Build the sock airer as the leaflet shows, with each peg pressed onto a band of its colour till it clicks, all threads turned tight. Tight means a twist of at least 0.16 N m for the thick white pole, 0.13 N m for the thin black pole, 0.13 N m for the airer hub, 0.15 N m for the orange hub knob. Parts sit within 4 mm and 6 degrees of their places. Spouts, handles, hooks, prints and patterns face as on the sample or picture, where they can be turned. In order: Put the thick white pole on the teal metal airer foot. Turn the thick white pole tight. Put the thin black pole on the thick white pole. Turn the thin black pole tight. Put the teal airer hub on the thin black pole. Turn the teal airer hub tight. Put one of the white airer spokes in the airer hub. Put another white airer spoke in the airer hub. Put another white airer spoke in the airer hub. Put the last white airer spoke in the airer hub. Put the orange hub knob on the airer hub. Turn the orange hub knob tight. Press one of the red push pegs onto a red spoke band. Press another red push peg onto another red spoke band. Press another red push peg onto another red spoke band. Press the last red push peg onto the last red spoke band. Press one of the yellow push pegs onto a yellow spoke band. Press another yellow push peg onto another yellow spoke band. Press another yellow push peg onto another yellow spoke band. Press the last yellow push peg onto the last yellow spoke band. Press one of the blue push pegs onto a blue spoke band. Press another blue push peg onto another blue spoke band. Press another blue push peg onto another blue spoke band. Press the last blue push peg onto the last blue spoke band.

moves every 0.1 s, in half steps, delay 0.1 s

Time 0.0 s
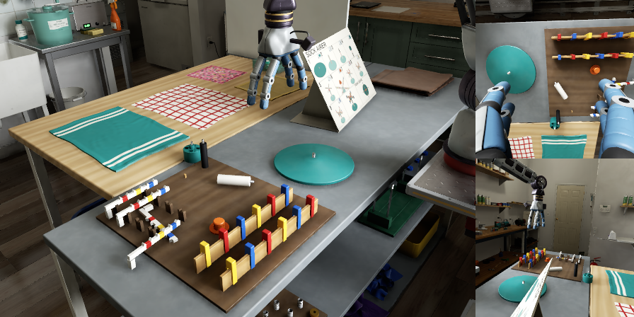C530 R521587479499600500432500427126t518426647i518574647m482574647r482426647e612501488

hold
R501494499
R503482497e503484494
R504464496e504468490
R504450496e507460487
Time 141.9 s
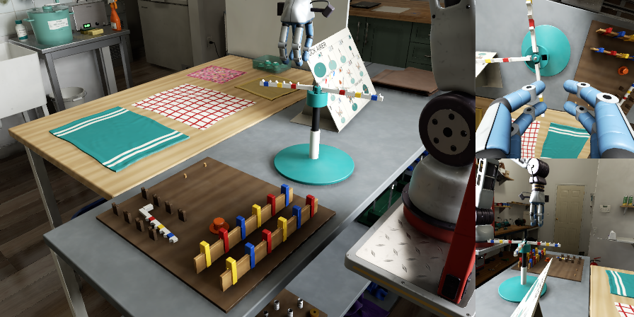C530 R533578514499600502450501413027t518479646i518521646m482522646r482479647e579478440

R412536409497510500500
R415548409499512501500
R418556412499512501500
R419562414497510500500
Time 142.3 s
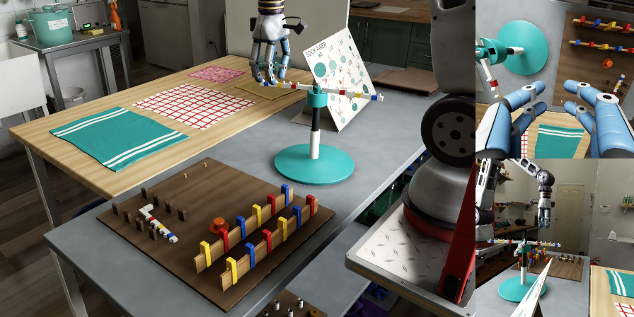C530 R516585498499600502445501417027t518479646i518521646m482522646r482479647e575478437

R421570418497510500500
R424572418500512500500
R425574419500512500500
R425576419499512501500
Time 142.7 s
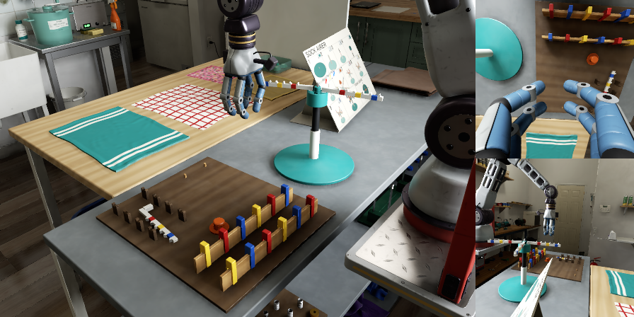C530 R500600480500600501438501422027t518479646i518521646m482522646r482479647e564481436

R425578422499512501500
R428578422499512501500
R428582425499510501500
R428582425500510500500
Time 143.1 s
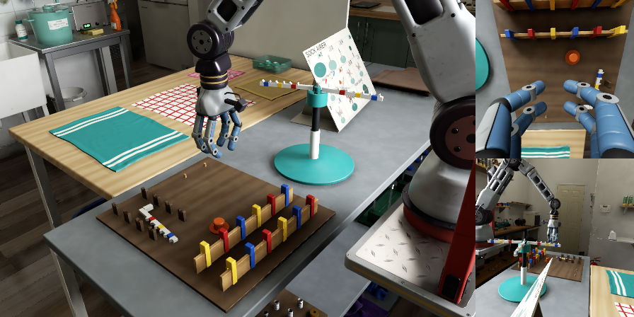C530 R484616464500600500431500427027t518479646i518521646m482522646r482479647e548488435

R428582425500510500500
R431584425499508501500
R431584428499508501500
R435582432500508500500
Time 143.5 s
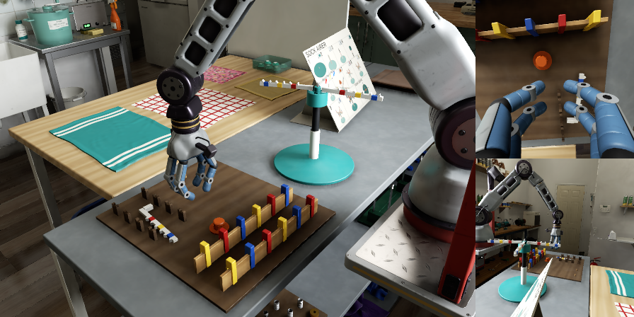C530 R469634448500600500427500432027t518479646i518521646m482522646r482479647e531499431

R446568443500506500500
R462550459
R480526477500502503500
hold
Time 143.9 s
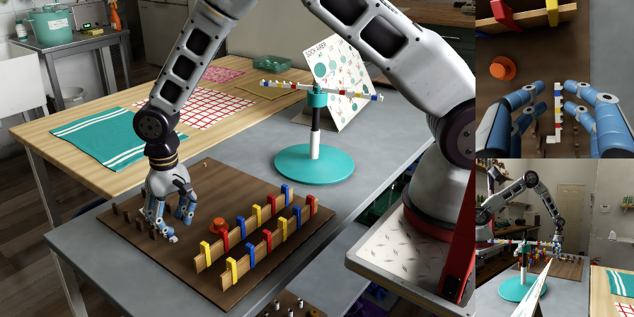C530 R458647437500600500424501435027t518479646i518521646m482522646r482479647e517512426

hold
hold
R500508500t500501500i500499500m500499500r500502500
R500520500t500504500i500496500m500496500r500503500
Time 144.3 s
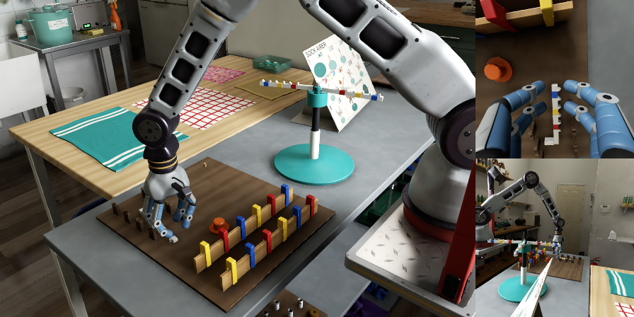C530 R458647437500600500424500435027t518479646i518521646m482522646r482479647e517511426

R500532500r500503500
R500536500t500503499i500496499m500496499r500506498
R500534500t500511496i500484494m500484494r500518493
R501526499t500499500i500500501m500500501r500501500
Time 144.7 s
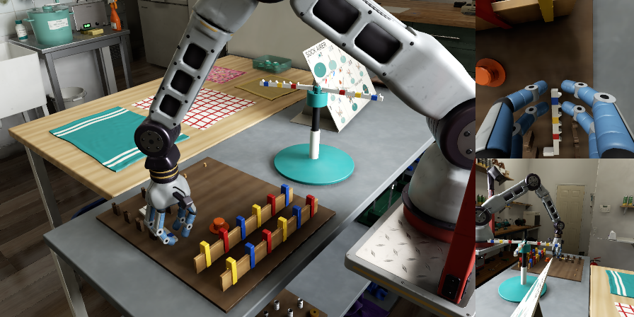C530 R458654437500600500424500435018t518483646i518517646m482517646r482484646e514515426

R501514499t500505499i500493498m500493498r500507498
R503506500499500499500t500495502i500508503m500508503r500490504
Rt500497502m500507503r500490504
R500502500i500506502m500508503r500488504
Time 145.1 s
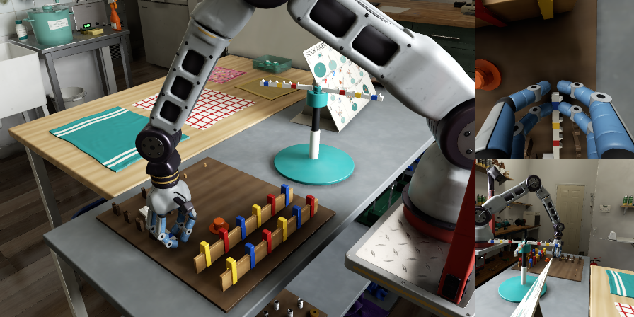C530 R459656437500600500424500435012t518486645i518513645m482514645r482487645e512517427

Rt500500501i500500501m500502502r500498502
R500502500500498500500t500505500i500496500m500496500r500504500
Rm500495500
Rt500501499i500499499m500498499r500502499
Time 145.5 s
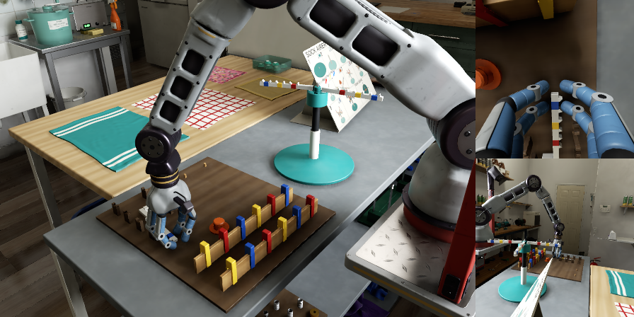C530 R458656437500600500424500434013t518486647i518515646m482516647r482484647e512517427

Rt500513494i500482492m500481492r500519492
Rt500523488i500468482m500468482r500533482
R500500500500498500500t500525486i500466478m500464477r500536477
R500500500500500500500t500517491i500476486m500469482r500531482
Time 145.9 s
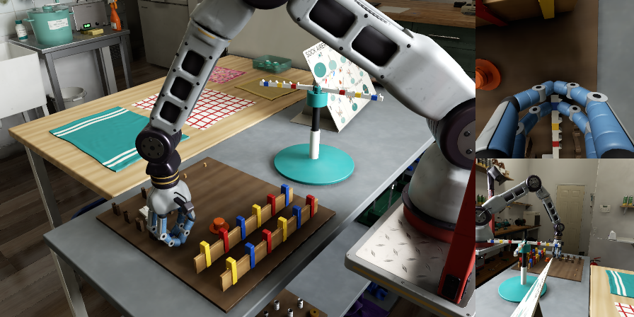C530 R458656437500600500425500434000t518494643i518504642m482511645r482489645e512517427

Rt500509495i500486493m500478489r500522489
Rt500502498i500495498m500488495r500513495
R501502499500498500500t500495501i500505502m500498499r500503499
R508502494t500495501i500507502m500498499r500502499
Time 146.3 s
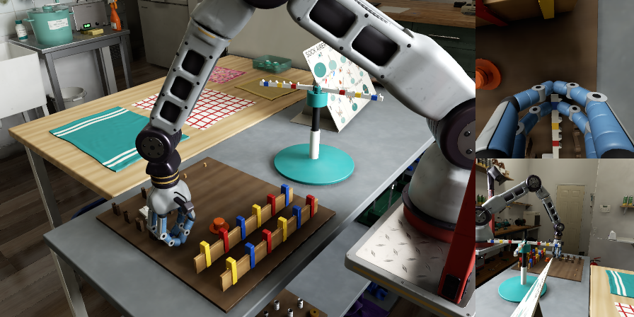C530 R458656437500600500425500434000t518493644i518505643m482511645r482489646e512517427

R517500492500496500500t500496501i500506502m500497499r500503499
R525500486500494500500t500503499i500496498m500490496r500510496
R533500482500492500500t500505498i500493497m500489496r500511496
R535500479499490499500t500506498i500491497m500488495r500512495
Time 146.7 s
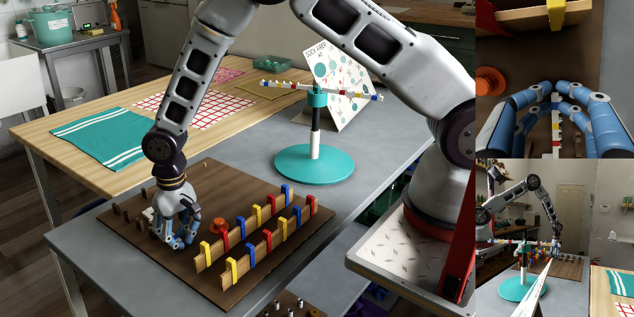C530 R462656435500600500427500432001t518491644i518508644m482512645r482488646e513515426

R535500479499490499500t500505499i500493498m500487495r500513495
R535500479500490500500t500502499i500497499m500490496r500510496
R535500479500492500500t500497501i500505502m500497499r500503499
R531502483500494500500t500497501
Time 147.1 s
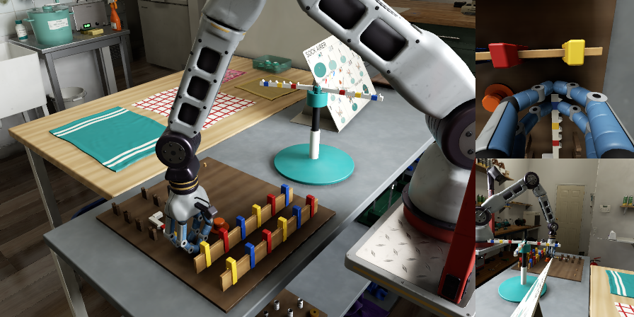C530 R470656430500600500432500427000t518492644i518505643m482512645r482489646e516512423

R521500487500496500500r500503499
R511500494t500506498i500492497m500487495r500513495
Rt500512494i500483491m500479490r500521490
Rt500512494i500483491m500478489r500522489
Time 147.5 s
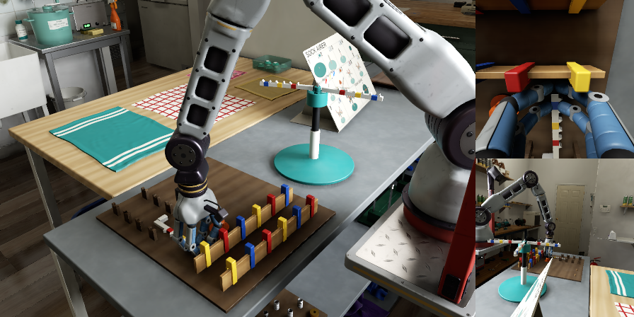C530 R474656428500600500434500425000t518493644i518506644m482511645r482489646e517510422

Rt500507497i500489495m500482492r500518492
R500502500t500503499i500495498m500488495r500512495
Rt500498500i500501500m500493497r500507497
R500500500500498500500t500490502i500510502m500503500r500497500
Rt500485502i500517503m500509501r500490501
R500498500500498500500t500487502i500516503m500510501r500489501
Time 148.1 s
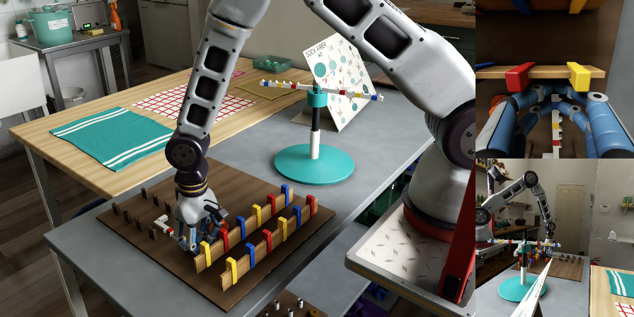C530 R474656428500600500435500424007t518487645i518510644m482513645r482488646e517510422

R493486504i500510502
R486472511i500504501
R473472524i500501500m500501500r500499500
R460480534
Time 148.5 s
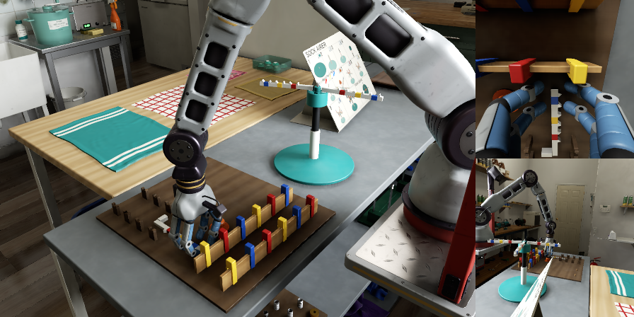C530 R472653429500600500435500424029t518477646i518522647m482522646r482478647e519508422

R453490541499498499500t500501500i500499500
R455496540500496500500
R459500535500496500500
R467498527500496500500
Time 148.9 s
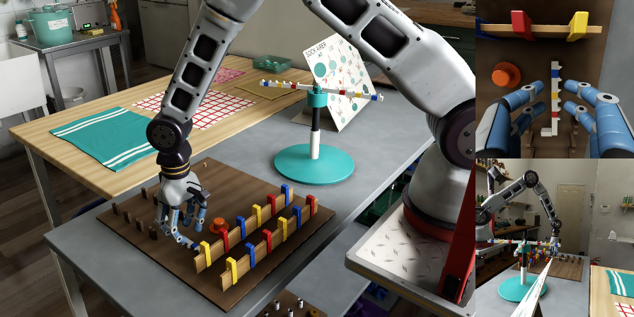C530 R463651438500600500436500423028t518478646i518522647m482522646r482478647e516512427

R480498517
hold
hold
hold
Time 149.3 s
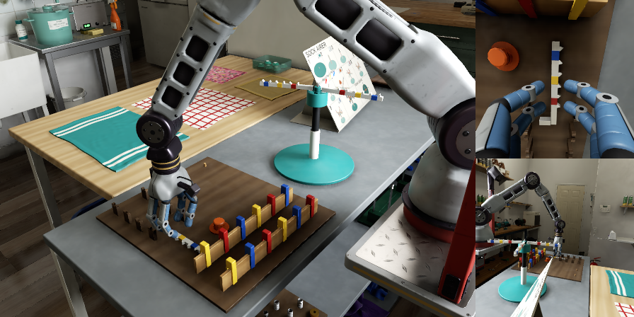C530 R459650441500600500437500422028t518478646i518522647m482522646r482478647e516513429

R500514500t500502500i500496500m500497500r500504500
R499526501t500504500m500496500
R499532501500502500500t500501500i500499500m500499500r500501500
R500528500t500508498i500488496m500488496r500512496
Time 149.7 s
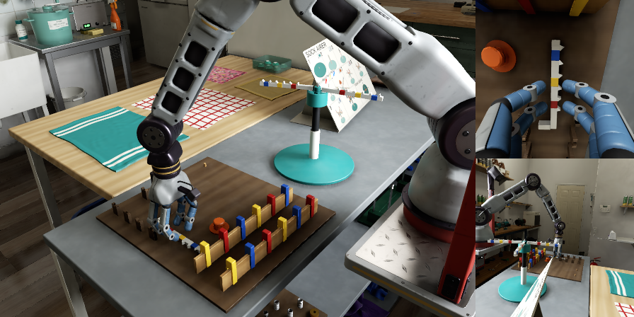C530 R459654441500600500437500422022t518481646i518519647m482519646r482481647e514515429

R500520500t500500501i500499500m500499500r500501500
Rt500503499i500494498m500494498r500506498
Rt500498502i500504502m500504502r500496502
Rr500496502
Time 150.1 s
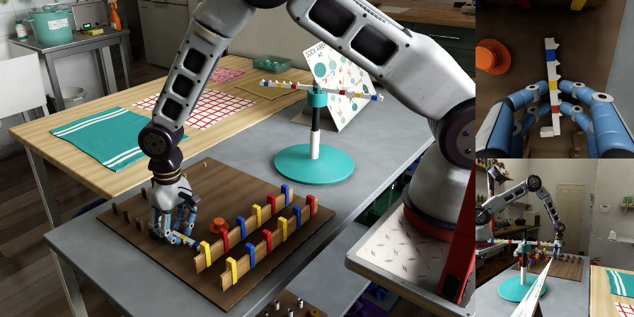C530 R459657441500600500437500423014t518484645i518513645m482514645r482486645e513517429

Rt500497502m500504502r500495502
Rt500500501i500500501m500501501r500498501
Rt500504501i500496501m500497501r500503501
R501506501500498500500t500505500i500496500
Ri500496500m500495500r500505500
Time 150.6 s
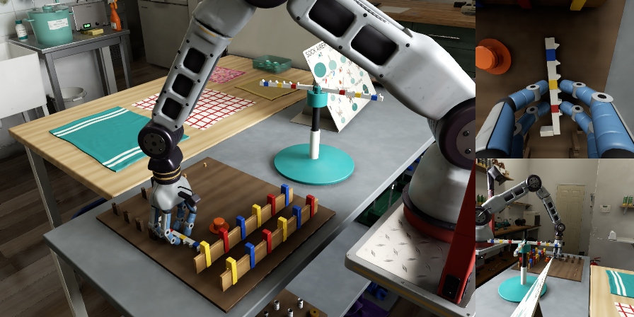C530 R459656441500600500437500423015t519484647i518515647m482516646r482484646e513517429

R500506500500502500500t500511495i500485493m500485494r500515494
R501506499500502500500t500517491i500475487m500476488r500523488
R501506499500498500500t500516492i500477488m500478489r500521489
R503504500500498500500t500514494i500479490m500480491r500519491
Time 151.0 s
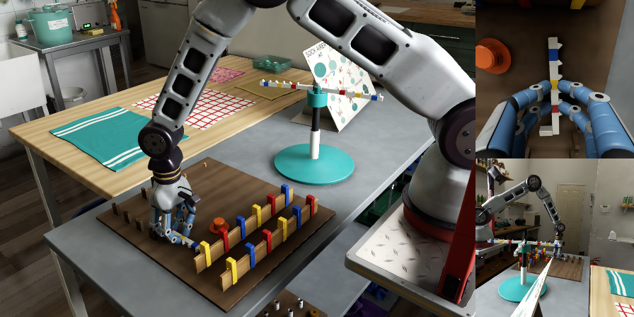C530 R459656441500600500436500423007t519489646i518511646m482512646r482489646e513517429

R501504501500502500500t500515493i500476488m500478489r500521489
R500504500500502500500t500516492m500477488r500522488
R501502499500498500500r500522489
R501490499
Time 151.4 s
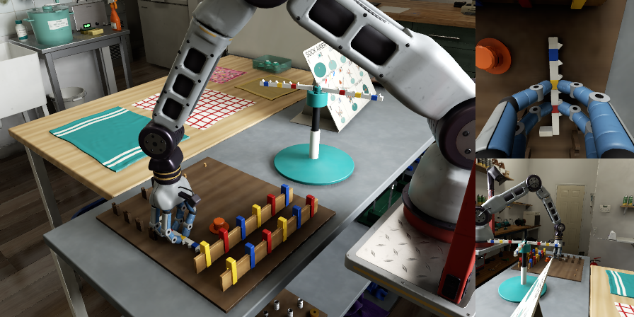C530 R459656441500600500436500423006t519489646i518511646m482511646r482489645e513517429

R501474499i500475487
R500450500
R500436500
R499438501
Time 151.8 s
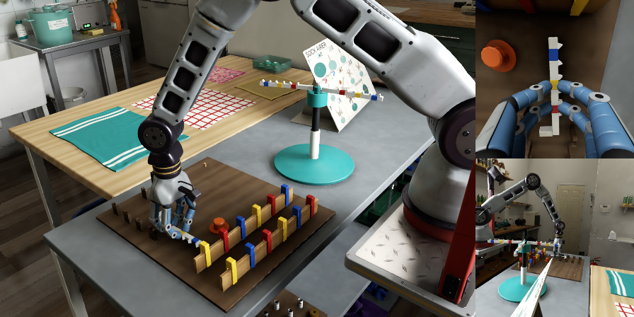C530 R459649441499600500437500422006t519489646i518511646m482511646r482489645e517511428

R500450500
R500472500
R500488500
hold
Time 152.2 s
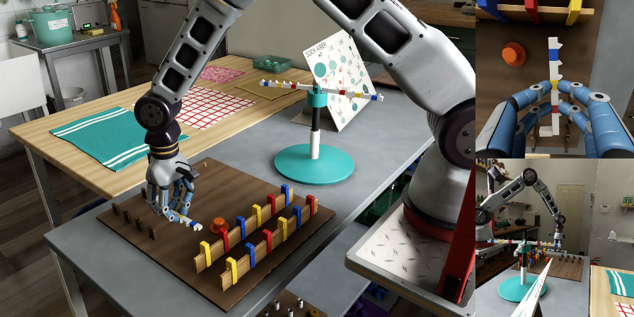C530 R459641441499600500437500422006t519489646i518511646m482511646r482489645e520507428

hold
B500501500
B500508500
B500522500
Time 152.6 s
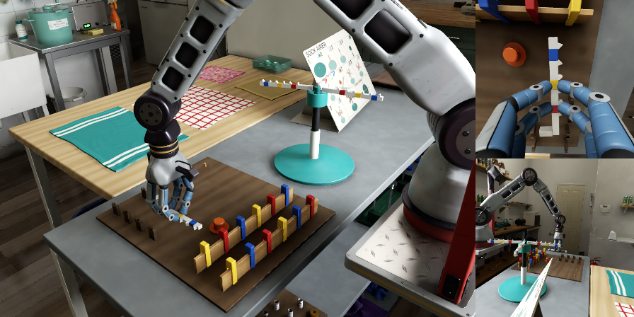C530 R459641441499600500437500422006t519489646i518511646m482511646r482489645e520507427

B500538500
B499550500
B499557500
B500558501
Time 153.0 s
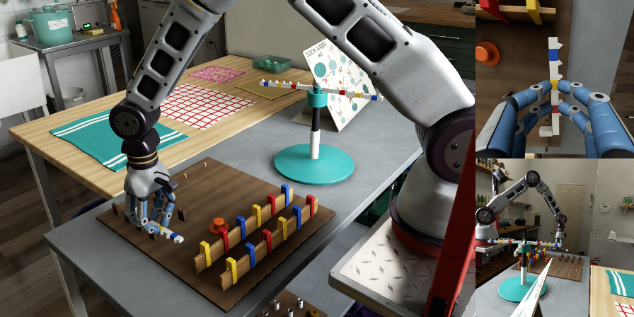C530 R448641429499600500437500422006t519489646i518511646m482511646r482489645e511507417

B500555501
B500547500
B500535500
B500519500
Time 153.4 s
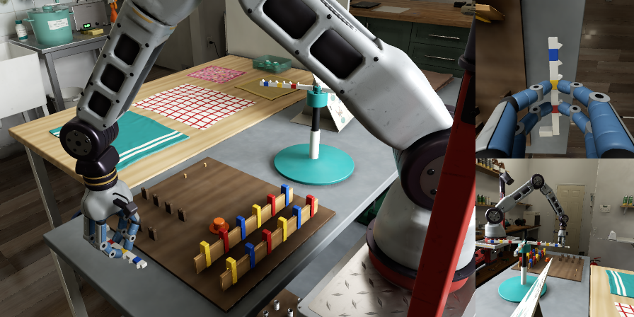C530 R433641412500600500437500422006t519489646i518511646m482511646r482489645e496507400

hold
hold
hold
hold
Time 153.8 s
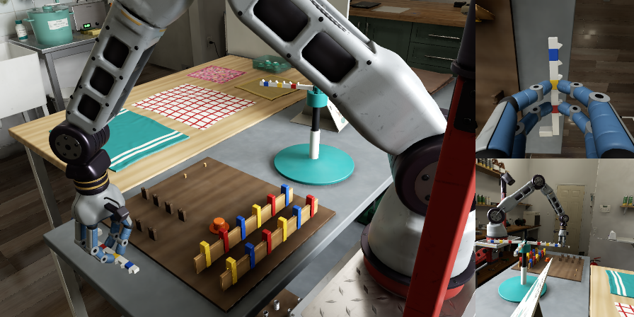C530 R431641410500600500437500422006t519489646i518511646m482511646r482489645e492507397

hold
R496482513504502507500
R494462528507504516500
R510440555513508524500
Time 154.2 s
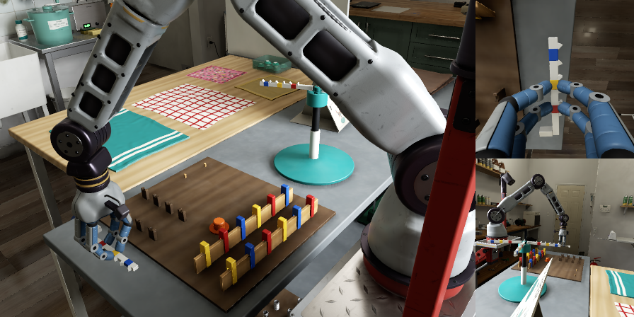C530 R430638412496600502437499423006t519489646i518511646m482511646r482489645e493507397

R530432578517512528500
R554430591517516531500
R568440593514518534500
R580446592513520535500
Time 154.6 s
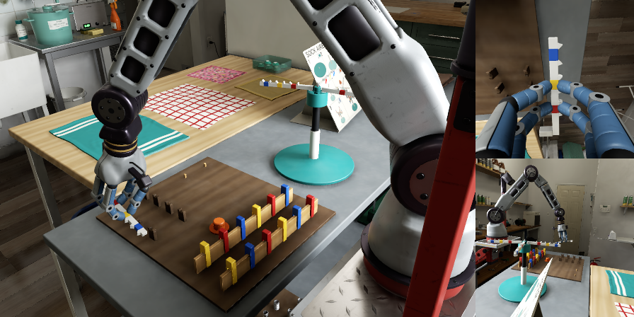C530 R438625428476596514431493428006t519489646i518511646m482511646r482489645e508494399

R588452591511520537500
R592456589507522538500
R592460589501522541500
R595462589499524541500
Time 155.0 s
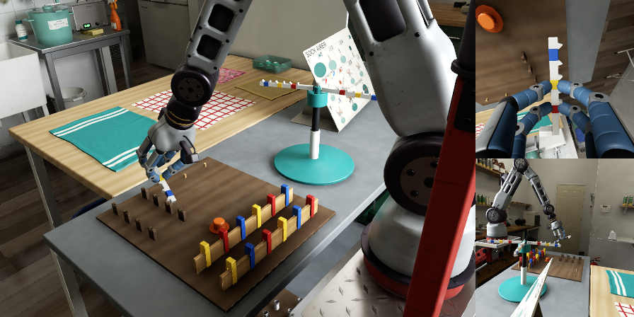C530 R456615447454585525424477439006t519489646i518511646m482511646r482489645e528484403

R599464588496524544500
R600466586491526545500
R602468582487528547500
R602470579483528548500
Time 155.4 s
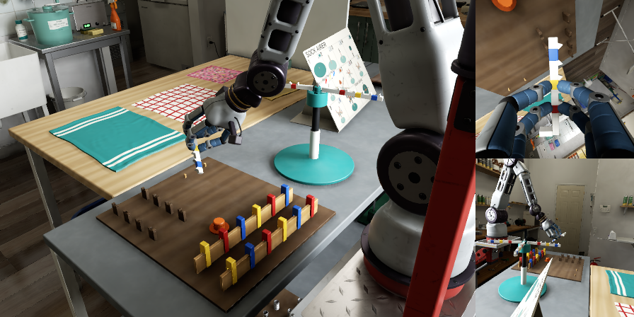C530 R476607465434568531427449454006t519489646i518511646m482511646r482489645e543480410

R605472579482526549500
R606474578480524551500
R609476575480522551500
R609478572482518552500
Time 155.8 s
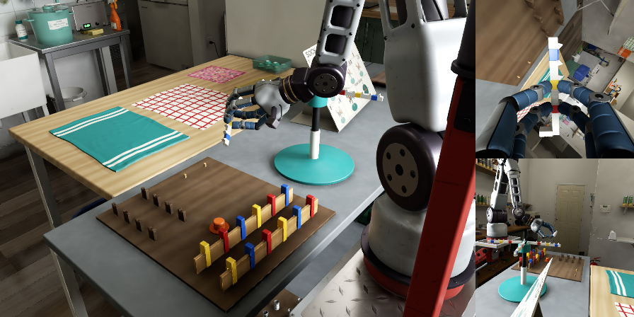C530 R498600480419546536444420476006t519489646i518511646m482511646r482489645e555483423

R610478571482516552500
R613480568486512551500
R616480560489510548500
R614484547490508544500
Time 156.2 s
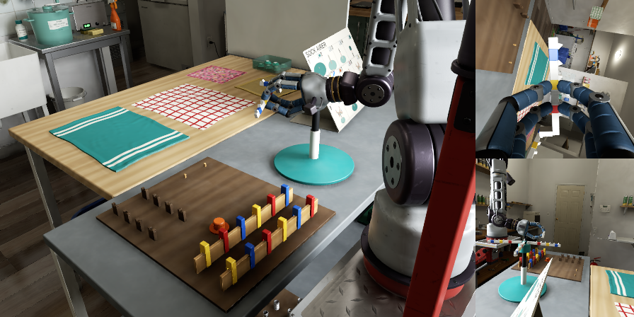C530 R521595495410519540476403491006t519489646i518511646m482511646r482489645e572491440

R609484533493506538500
R582492514493506527500
R551496497494504517500
R521498493496502510500
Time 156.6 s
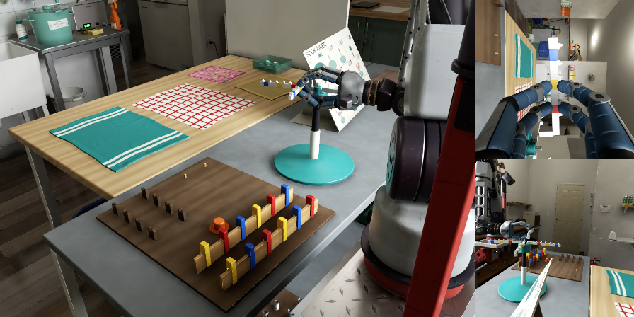C530 R542591500410499544501400498006t519489646i518511646m482511646r482489645e591501449

hold
R500500500
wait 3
R499502501
R499506501
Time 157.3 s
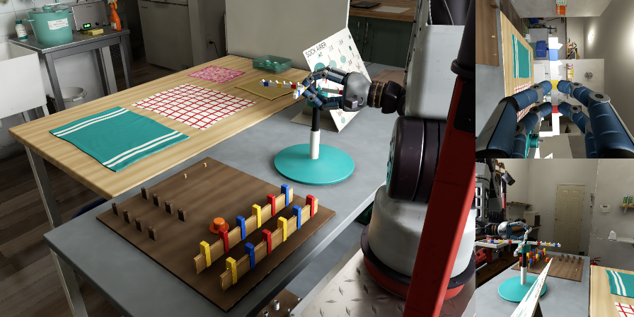C530 R543591499410497545502400499006t519489646i518511646m482511646r482489645e592501450

R499510501500500497500
R500512503
R500512503
R499512501499500499500
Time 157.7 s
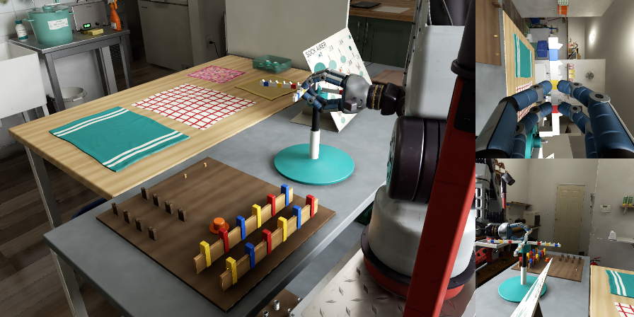C530 R543593500410499545501400499006t519489646i518511646m482511646r482489645e592502451

R499512501
R499512501
R499512501
R500512500
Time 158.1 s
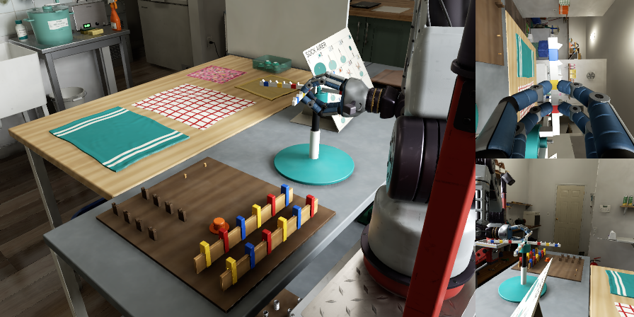C530 R543596500410499545501400500006t519489646i518511646m482512646r482489645e592504452

R500514500
R500514500
R500514500m500474487r500519490
R500514500i500475487m500472486
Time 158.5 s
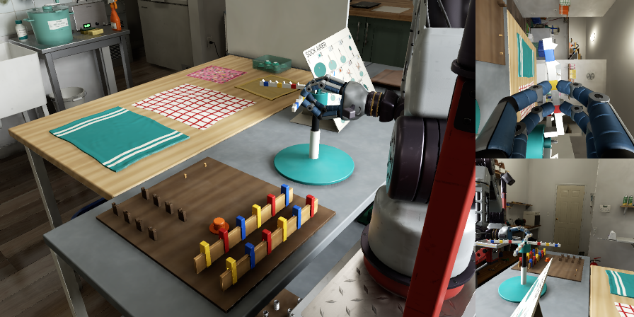C530 R543598500410499544500400498006t518488646i518510646m482515646r482492645e593506455

R500514500t501518491m500471485
R501516501t501519491m500470485
R500498500500500500500
R501494501497500500500m500468484r500515492
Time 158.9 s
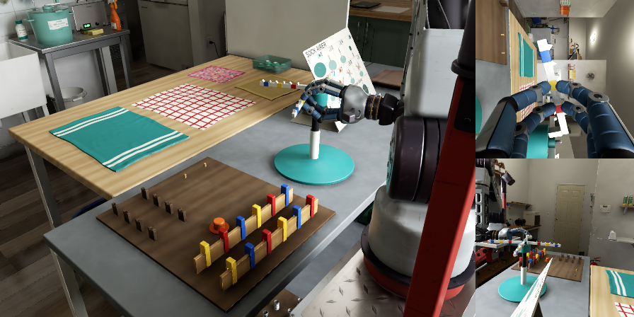C530 R543600500410499544500400498006t517487646i518509645m482517647r482495644e593508456

Rt501520490i500475486m500467482
Rm500469484r500517491
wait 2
R499504501t501519491i500476487r500516492
R499508501496502501500
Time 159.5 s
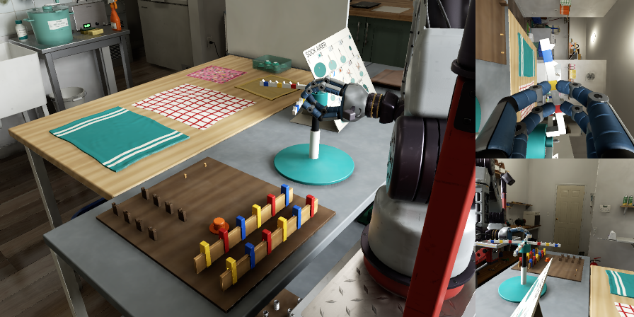C530 R543599500410499545500400498006t518488646i518510646m482515646r482493644e593507455

R499512501
R500514500493500501500i500477487m500470484r500514493
R499516501493500501500t501519491i500478488r499512494
R499518501i499479489m499469485r499509496
